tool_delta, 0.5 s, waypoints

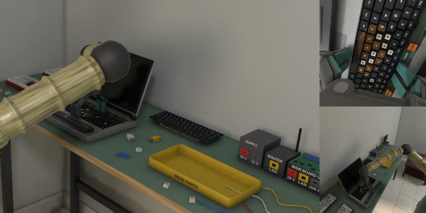R -225 755 1796, -2 100 -4, 69 4 72, 112. Camera 779, 3 37 93, 100 -7 0

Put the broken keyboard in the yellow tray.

R499498517496500500489
